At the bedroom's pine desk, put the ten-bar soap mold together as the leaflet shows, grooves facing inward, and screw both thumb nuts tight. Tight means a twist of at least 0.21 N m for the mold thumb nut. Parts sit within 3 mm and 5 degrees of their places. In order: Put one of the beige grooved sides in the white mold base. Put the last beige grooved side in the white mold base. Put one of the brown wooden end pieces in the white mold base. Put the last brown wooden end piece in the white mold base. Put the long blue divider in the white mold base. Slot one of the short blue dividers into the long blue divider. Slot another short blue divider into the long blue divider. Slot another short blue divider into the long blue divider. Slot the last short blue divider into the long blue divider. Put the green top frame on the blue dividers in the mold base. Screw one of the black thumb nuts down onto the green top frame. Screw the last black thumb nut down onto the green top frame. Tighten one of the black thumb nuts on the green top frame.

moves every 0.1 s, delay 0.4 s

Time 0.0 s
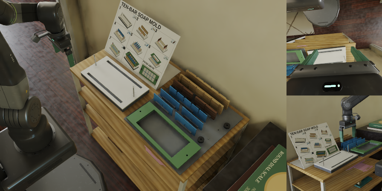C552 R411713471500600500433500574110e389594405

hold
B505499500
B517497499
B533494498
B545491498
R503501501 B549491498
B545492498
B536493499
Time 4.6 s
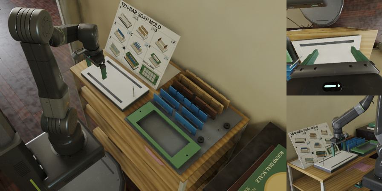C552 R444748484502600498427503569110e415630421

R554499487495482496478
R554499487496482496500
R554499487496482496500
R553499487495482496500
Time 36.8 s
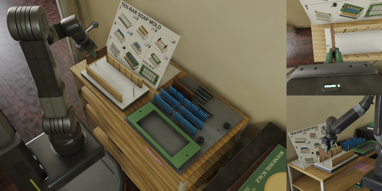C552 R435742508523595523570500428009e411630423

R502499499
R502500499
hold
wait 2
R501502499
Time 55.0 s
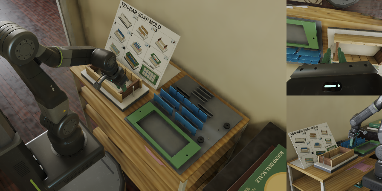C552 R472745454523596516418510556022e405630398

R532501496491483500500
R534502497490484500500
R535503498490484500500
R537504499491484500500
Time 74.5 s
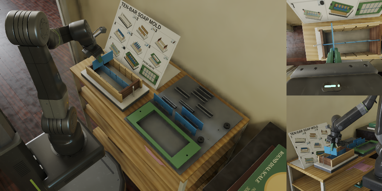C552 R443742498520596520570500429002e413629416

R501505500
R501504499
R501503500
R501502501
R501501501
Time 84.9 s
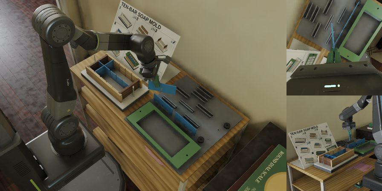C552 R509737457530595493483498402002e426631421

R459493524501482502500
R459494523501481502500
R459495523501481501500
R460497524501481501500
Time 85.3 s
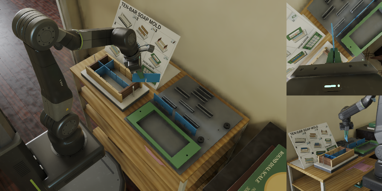C552 R491733467528596502511499401002e416629413

R460499524501481501500
R461504523501481500500
R461508523501481499500
R465514521501483499500
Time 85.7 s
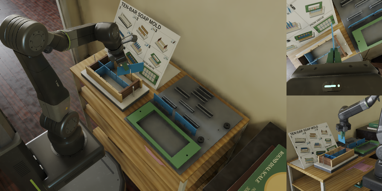C552 R473731477526596511539500408002e412629406

R471519518501486499500
R482521511501491499500
R491518506501495500500
R497510502
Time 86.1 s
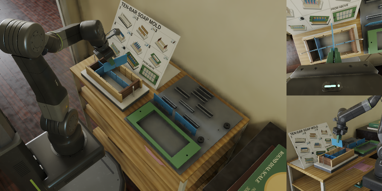C552 R457735487523596518563500422002e412629405

R499504500
hold
hold
R501499500
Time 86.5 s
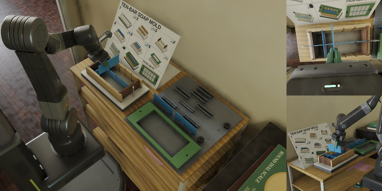C552 R451742490522595521570500428002e412629410

hold
R501501500
R501504500
R501505500
R501505500
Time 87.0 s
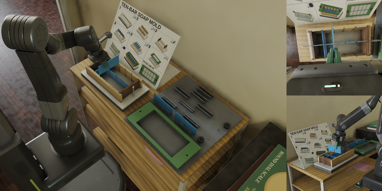C552 R451742490522595521570500428002e413629410

R500504500
R500502501
R501501501
R502501501
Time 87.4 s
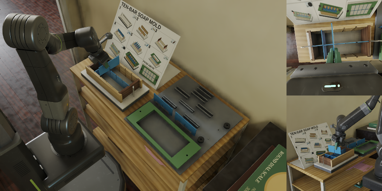C552 R452744490522595521570500428002e413629412

R501502500501500499500
R500502500
R499502499501500498500
R499503498502500498500
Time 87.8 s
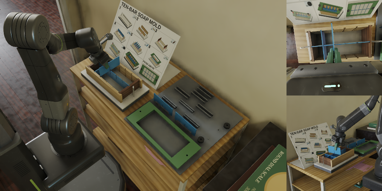C552 R452745490522595521570500428002e413629413

R499503499502500498500
hold
hold
hold
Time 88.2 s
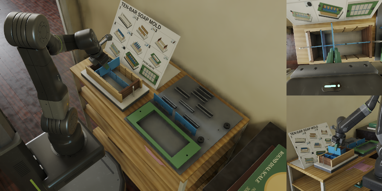C552 R452746490524594523570500428002e413629413

hold
hold
R501500499
R502500499
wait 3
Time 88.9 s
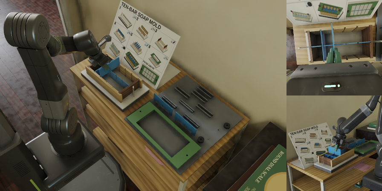C552 R452747490525594524570499428002e413629413

R500506499
R500512499
R501515500
R501515500
R501515499
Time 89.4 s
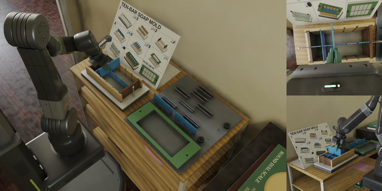C552 R452747490525594524570500428002e413629414

R500514499
R500514499500500500500
R500511499
R501506499
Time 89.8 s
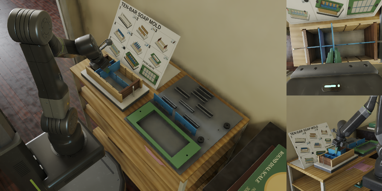C552 R452754490525594524570500428002e414630421

hold
hold
R501501499500500500516
hold
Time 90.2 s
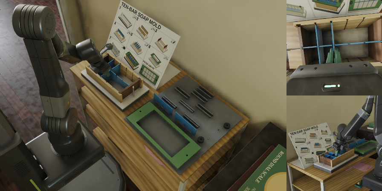C552 R452759490525594524570500428002e415631426

hold
hold
hold
hold
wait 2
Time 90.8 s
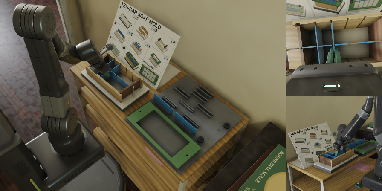C552 R452759490525594524570500428014e415631426

R501487500
R502475500500501500500
R505467497500504501500
R510464494500508502500
R516469490499512503500
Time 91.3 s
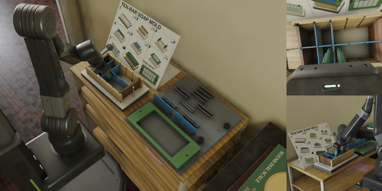C552 R453757490525594524570500428018e415630424

R520478488499515503503
R523486487499517502500
R525492486499518502500
R526496485499519502500
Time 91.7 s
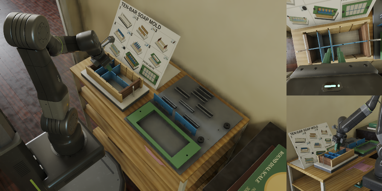C552 R457743487525595521561502421018e413629411

R527499485499519501500
R527502485499518500500
R526503485499518499500
R526504484499519499500
